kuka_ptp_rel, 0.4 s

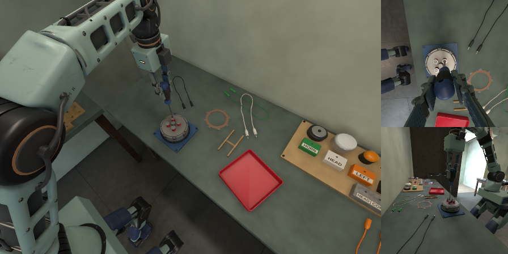R joints 11 30 39 71 -19 85 -75, 552 130 255, 0 0 -100, 98 21 0, 32. Torso joints 302. Base. Camera 316 -253 689, 35 41 -84, 66 -75 -9

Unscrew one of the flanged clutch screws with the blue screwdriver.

PTP_REL {A1 4.75, A2 2.11, A3 8.91, A4 -0.61, A5 -4.89, A6 1.84, A7 -34.44}
GRIP(1.1)
